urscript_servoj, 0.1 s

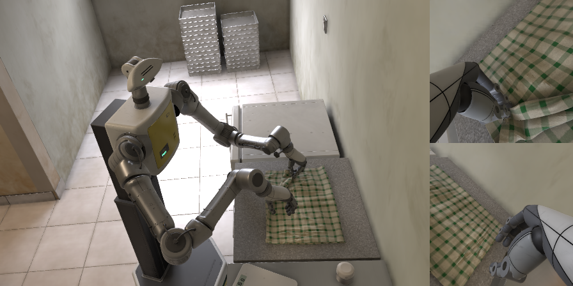R joints 52 47 -52 118 45 -75 47, 641 -113 201, 0 0 -100, 89 46 0, 38, tips 14 24 134, 25 78 135, 6 78 135, -11 78 131. L joints 20 24 -19 103 16 -89 33, 620 275 25, -17 -2 -98, -98 -9 17, 0, tips 17 -44 135, 27 -54 136, 5 -52 136, -11 -51 131. Torso joints 836. Camera 874 -1116 1367, -33 71 -62, 93 34 -11
servoj([0.9004, 0.8247, -0.9058, 2.0661, 0.7834, -1.3087, 0.8131]) # right
rq_move(161) # right
set_thumb([0.014, 0.024, 0.134]) # right
set_index([0.025, 0.078, 0.135]) # right
set_middle([0.006, 0.078, 0.135]) # right
set_ring([-0.011, 0.078, 0.131]) # right
servoj([0.3497, 0.4117, -0.3284, 1.8018, 0.2725, -1.5594, 0.5740]) # left
rq_move(255) # left
set_thumb([0.017, -0.044, 0.135]) # left
set_index([0.027, -0.054, 0.136]) # left
set_middle([0.005, -0.052, 0.136]) # left
set_ring([-0.011, -0.051, 0.131]) # left
set_torso([0.836])

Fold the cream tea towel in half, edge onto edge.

set_thumb([0.015, 0.023, 0.134]) # right
servoj([0.3465, 0.4151, -0.3229, 1.8285, 0.2757, -1.5822, 0.5762]) # left
set_thumb([0.022, -0.079, 0.118]) # left
set_index([0.020, -0.035, 0.127]) # left
set_middle([0.006, -0.043, 0.130]) # left
